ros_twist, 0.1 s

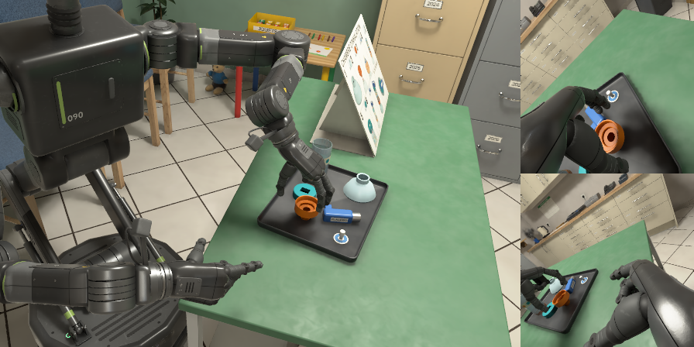R 567 8 102, -33 88 -35, 94 35 0, 72, tips 15 -12 123, 15 105 124, 6 44 75, -10 40 67, -22 39 60. L 530 254 79, 0 0 -100, -93 -36 0, 81, tips 15 1 124, 24 -94 125, 6 -95 125, -10 -40 66, -21 -39 59. Base. Camera 986 -378 729, -54 58 -61, 70 71 6

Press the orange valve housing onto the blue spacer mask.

right_twist: {linear: {x: 0.000, y: 0.000, z: 0.000}, angular: {x: 0.00, y: 0.00, z: 0.00}}
right_gripper: {position: 0.072}
right_thumb: {thumb_x: 0.000, thumb_y: 0.000, thumb_z: 0.000}
right_index: {index_x: 0.000, index_y: 0.000, index_z: 0.000}
right_middle: {middle_x: 0.000, middle_y: 0.000, middle_z: 0.000}
right_ring: {ring_x: 0.000, ring_y: 0.000, ring_z: 0.000}
right_little: {little_x: 0.000, little_y: 0.000, little_z: 0.000}
left_twist: {linear: {x: -0.001, y: 0.014, z: 0.014}, angular: {x: -0.01, y: 0.01, z: -0.35}}
left_gripper: {position: 0.081}
left_thumb: {thumb_x: 0.000, thumb_y: 0.000, thumb_z: 0.000}
left_index: {index_x: 0.000, index_y: 0.000, index_z: 0.000}
left_middle: {middle_x: 0.000, middle_y: 0.000, middle_z: 0.000}
left_ring: {ring_x: 0.000, ring_y: 0.000, ring_z: 0.000}
left_little: {little_x: 0.000, little_y: 0.000, little_z: 0.000}
cmd_vel: {linear: {x: 0.000, y: 0.000}, angular: {z: 0.00}}
